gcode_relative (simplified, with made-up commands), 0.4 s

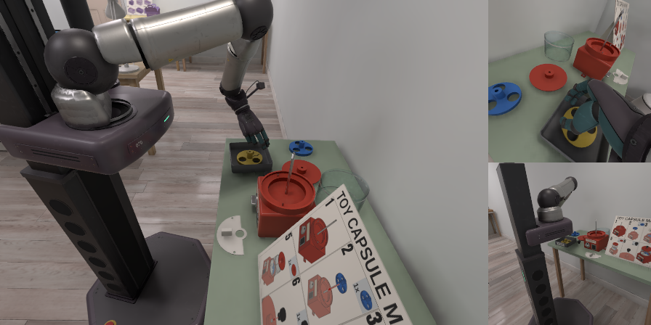R 370 376 800, 33 20 -92, 52 -85 0, 35, tips 15 22 124, 24 71 125, 6 72 126, -10 40 66, -21 39 60. Base. Camera 454 -388 1293, -15 77 -61, 98 22 3

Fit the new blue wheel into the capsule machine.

G91 G1 X77.9 Y49.2 Z1.0 A1.1 B-1.5 C-0.2 S35.5
